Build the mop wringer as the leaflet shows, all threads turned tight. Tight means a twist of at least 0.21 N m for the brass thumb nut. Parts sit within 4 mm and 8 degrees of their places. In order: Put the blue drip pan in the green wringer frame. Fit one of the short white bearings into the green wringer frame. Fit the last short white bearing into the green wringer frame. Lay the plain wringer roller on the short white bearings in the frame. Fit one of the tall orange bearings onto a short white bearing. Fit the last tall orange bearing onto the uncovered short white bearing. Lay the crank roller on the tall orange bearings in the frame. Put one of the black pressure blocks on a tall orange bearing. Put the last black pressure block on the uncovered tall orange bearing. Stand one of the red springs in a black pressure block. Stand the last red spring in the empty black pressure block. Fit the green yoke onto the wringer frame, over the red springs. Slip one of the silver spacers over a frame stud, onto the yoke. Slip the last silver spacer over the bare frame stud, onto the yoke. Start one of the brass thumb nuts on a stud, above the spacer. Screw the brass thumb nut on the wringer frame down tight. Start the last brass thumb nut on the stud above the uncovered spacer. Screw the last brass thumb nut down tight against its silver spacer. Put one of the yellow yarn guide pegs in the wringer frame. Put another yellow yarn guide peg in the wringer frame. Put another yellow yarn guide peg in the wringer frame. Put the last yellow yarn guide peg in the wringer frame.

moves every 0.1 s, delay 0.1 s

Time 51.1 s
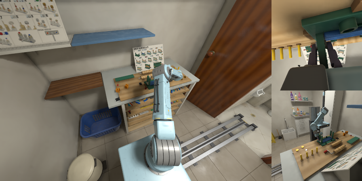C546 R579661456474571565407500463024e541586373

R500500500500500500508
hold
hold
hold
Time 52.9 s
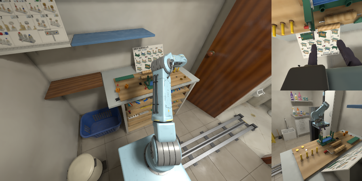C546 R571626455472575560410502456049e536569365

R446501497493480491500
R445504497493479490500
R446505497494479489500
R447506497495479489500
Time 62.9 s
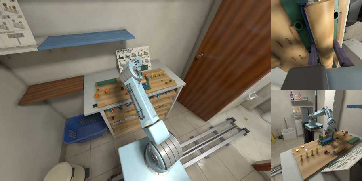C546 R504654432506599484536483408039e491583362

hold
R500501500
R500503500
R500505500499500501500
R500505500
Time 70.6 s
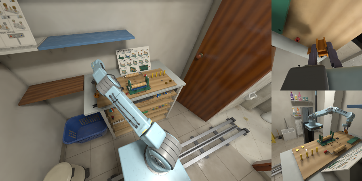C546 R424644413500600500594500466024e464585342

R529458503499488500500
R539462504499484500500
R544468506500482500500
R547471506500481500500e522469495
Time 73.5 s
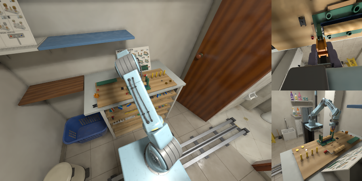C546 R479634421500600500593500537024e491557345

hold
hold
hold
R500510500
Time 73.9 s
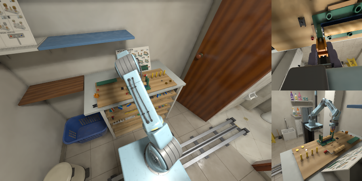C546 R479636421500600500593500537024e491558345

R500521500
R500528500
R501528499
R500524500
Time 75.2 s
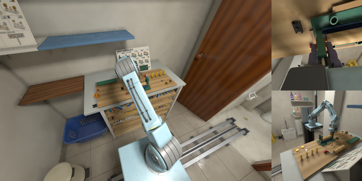C546 R479652421500600501593500537025e489563349

hold
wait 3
R499499499
R498497499
R498487499
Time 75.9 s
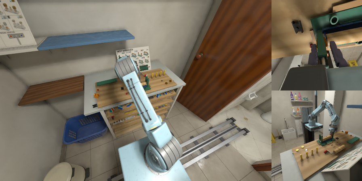C546 R479651421500600501593500537033e489563349

R499475500
R500466500
R499462500500500500503
R497462499
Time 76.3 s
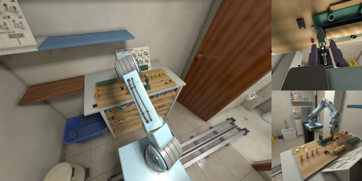C546 R479640420500600501593500537033e490559346

R493466498500498500500
R480479493501493501500e494493489
R466492487502488502500
R456504483503483502500
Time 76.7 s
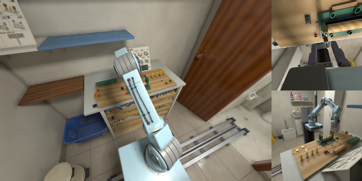C546 R473628418499600502590500543036e490554341

R454512482504479502500
R454517482504477503500
R453517482504477504500
R453518482504477504500
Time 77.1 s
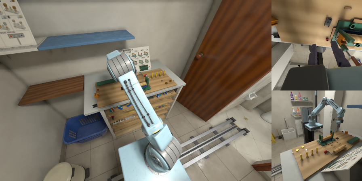C546 R453633410493600506572500569036e485553336

R452519481504477504500
R453519481503477505500
R454518482502478505500e487511500
R453518482502477505500e486514501
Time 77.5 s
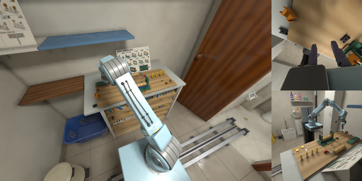C546 R432641402484598508544500590036e480556335

R453520481502477505500e486516503
R457521482501481505500
R461522484500485504500
R474520489500492502500
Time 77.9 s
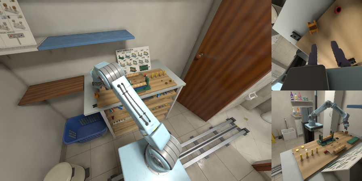C546 R413650394476597504515500599035e473563336

R486516494500497501500
R495508498
hold
hold
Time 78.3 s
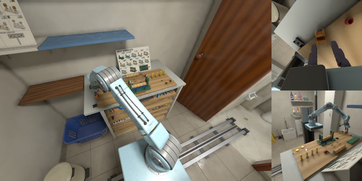C546 R407655391475597502509500600036e469569337

hold
hold
R500509499
R499518499501499501500
R499520501
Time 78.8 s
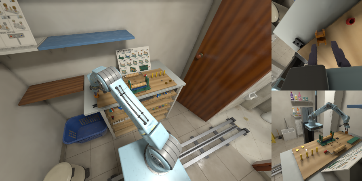C546 R407658391474597502509500600035e469569338

R501516502500500500500
R501508502
R500502501
hold
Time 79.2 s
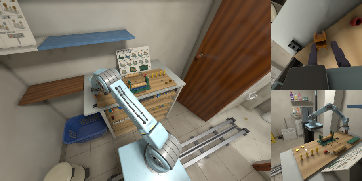C546 R407663392474597502509500600036e468573339

R500500500500500500464
hold
hold
hold
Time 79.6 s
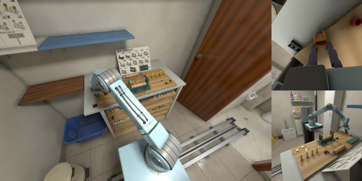C546 R407663392474597502509500600025e468573339

hold
hold
R503488501
R508477503500501500500
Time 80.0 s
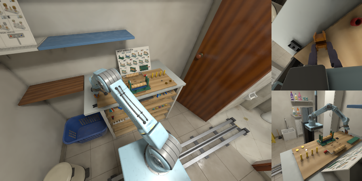C546 R407663392474597502509500600024e468573339

R522471507500503500500
R535472511500506500500
R544473515500510500500
R547476515500512500500
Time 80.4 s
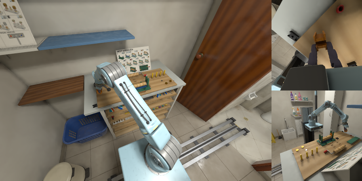C546 R418651396474596505516500599024e475563338

R547478516500514500500
R547478516500514500500e520480494
R548478516500514500500
R547478516500515500500
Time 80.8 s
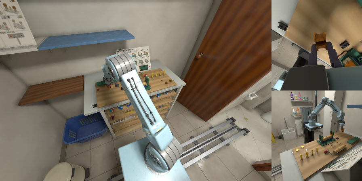C546 R439641403475596510536500593024e486553337

R548478517500515500500
R548478516499514499500
R548478516499514499500
R548478516500515500500
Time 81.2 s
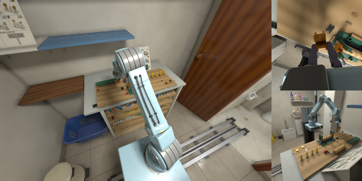C546 R460631410478597514555500583024e495546335

R548479516500515500500
R547479516500514500500
R548478517500514500500
R548478516500514500500
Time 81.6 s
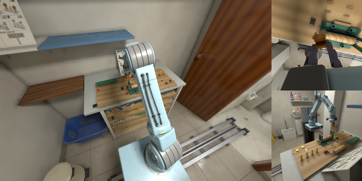C546 R480622417482596519572500569024e503541334

R548478516500514499500
R547478516500514499500e510498503
R548478516500515500500
R548480516500514500500
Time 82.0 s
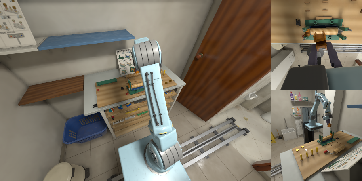C546 R501612424487597522585500552024e510540335

R548485516500511500500
R547490516501509500500
R537504512
R523518507500502500500
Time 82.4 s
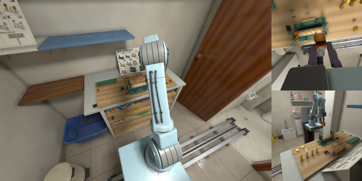C546 R522607431490596525593500538024e517541339

R510529504
R503535501
R500537500
R499537499
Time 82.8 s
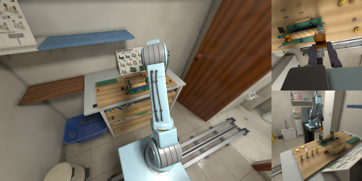C546 R526620433490596524593500537024e519545344

R500531499
R500522500
R500511500
hold
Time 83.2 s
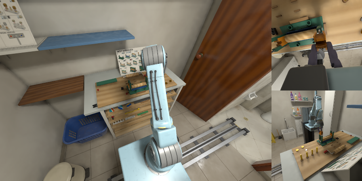C546 R526632433490596524593500537024e519548347

hold
hold
R500500500
R500502500
R500504501
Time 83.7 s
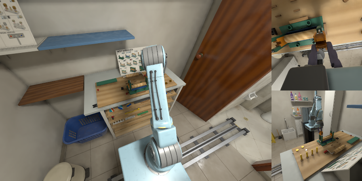C546 R526632433490596524593500537024e519548348

R500505501
R501505500e497503501
R501506499
R499506500
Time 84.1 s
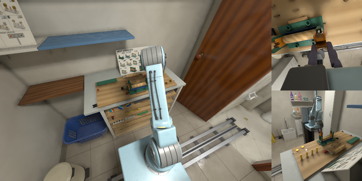C546 R526634433490596524593500537024e518549348

hold
R500501500
hold
hold
R500511500
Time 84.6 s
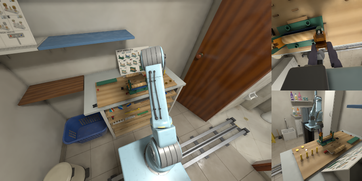C546 R526635433490596524593500537024e518550349

R500521500
R500528500
R500527500
R500524500
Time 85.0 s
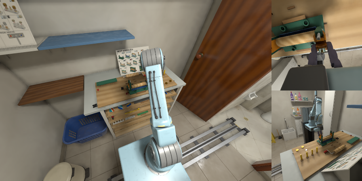C546 R526645433490597524593500537024e518553352

R500519499
R500510499
R500503500
hold
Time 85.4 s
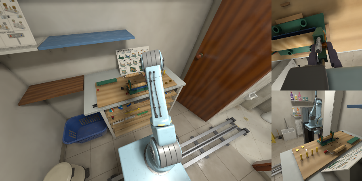C546 R526651433490596524593500537024e519556354

hold
R500500500500500500510
R500500500500500500508
hold
hold
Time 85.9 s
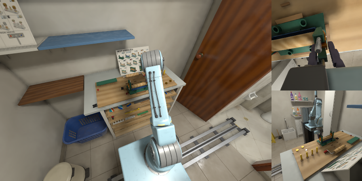C546 R526651433490596524593500537032e519556354

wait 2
R499500500
R497497499
R498486499
R499474500
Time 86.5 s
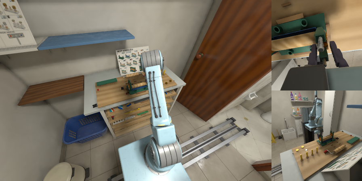C546 R525650432490596524593500537032e519556354

R499465502500498499500
R498461505500495498517
R495465513500488496500
R492473521500482494500
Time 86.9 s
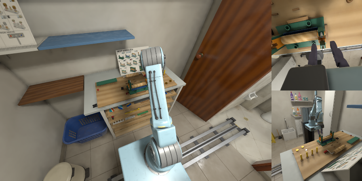C546 R525635434491597524591498542037e518551350

R489483528500478492500
R488489530501476492500
R487493531501475492500
R487496531502475492500
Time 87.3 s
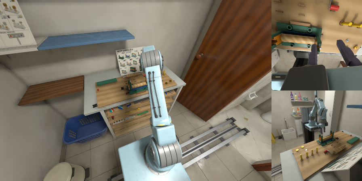C546 R520627446494597523571488570050e518556355

R487500532504476492500
R487503532505476493500
R487507531505476494500
R488512529506475494500
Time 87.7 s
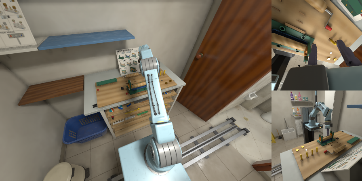C546 R514628459497596526539477589050e518569364

R489518525506475494500
R490523520507475495500
R492528517508475496500
R494531515508475497500
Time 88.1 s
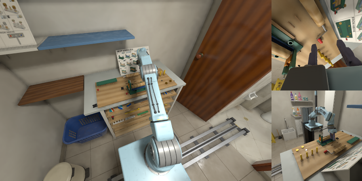C546 R509636469494594534500466594050e520583371

R495534512508476498500
R495536508507479498500
R498530503505487499500
R499523501502494500500e501506501
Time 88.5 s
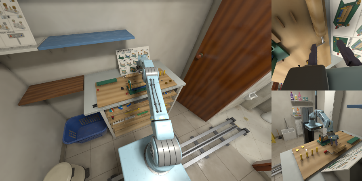C546 R507651474485590540469457585050e523589374

R500511500
hold
hold
hold
R489501497
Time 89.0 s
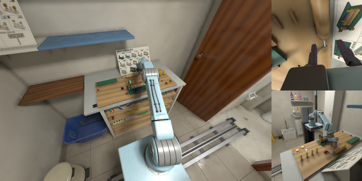C546 R507655474484590541467456583050e523591374

R478502493
R471503492
R472504492500501500500
R471507493
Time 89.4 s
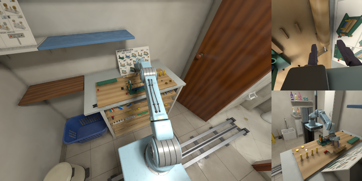C546 R499656472484590541467456583050e519589373

R472510496
R480519502
R488524509
R493522511
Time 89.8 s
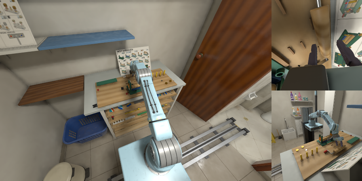C546 R488661470484590541467456584050e512593373

R496515510
R498508505
hold
hold
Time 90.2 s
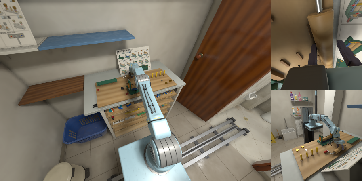C546 R486668474484590541468456584050e511605375

R500499500500500500460
R500500501500500500460
R500500501500500500460
R500499501500500500460
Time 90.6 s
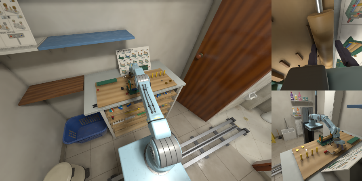C546 R486668474484590541467456584040e511605375

hold
hold
R500487501
R500473501
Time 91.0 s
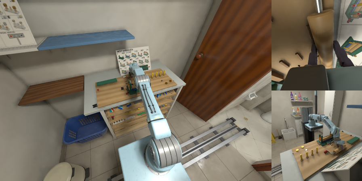C546 R486668474484590540467457584039e511606376

R500462500
R501458498
R503456494
R505458486
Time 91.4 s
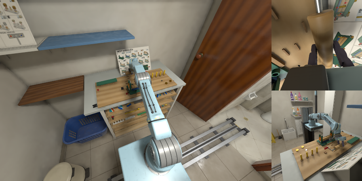C546 R486654474484590540468456584039e511598374

R508463477498500499500
R511468468497500499500
R514471462497500499500
R516473457496500499500
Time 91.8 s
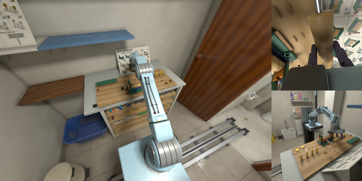C546 R489638465485591539467458585039e513576366

R517474454496500498500e506450466
R517475454496499498500e505455465
R517476452496499498500
R518478451496500498500
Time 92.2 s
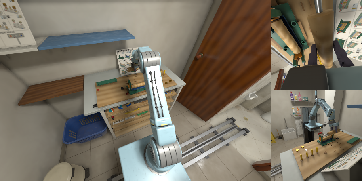C546 R496627446486593534466464587039e517554352

R517487455496500499500
R515498460
R510515473
R504529487499500499500
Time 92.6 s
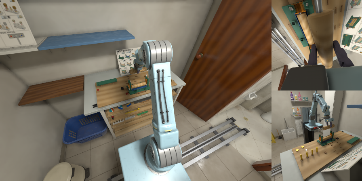C546 R504622426488595530465468588039e521540338

R500537498
R500538500
R501531499
R501525500
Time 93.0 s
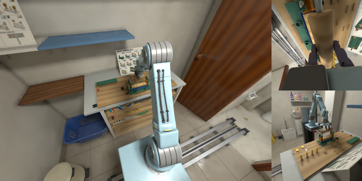C546 R505636423488595528465469588039e521543341

R500516501
hold
R500500499
hold
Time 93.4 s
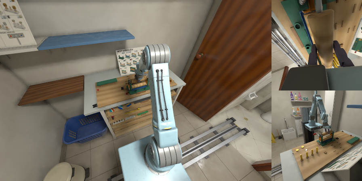C546 R505644423488595528465469588039e521546345

hold
R500500500
R500502499500500501500
R500504499
R500505499
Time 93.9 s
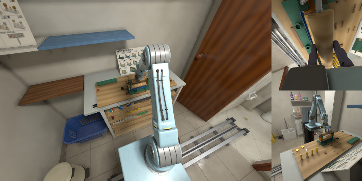C546 R505644423488595528465469588039e522546345

R500505499
R500505500
R500505500
R500505500
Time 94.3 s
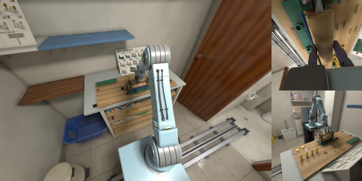C546 R505647423487595528465469588039e522547346

R500504500
R500505500
R500505500
R501505500
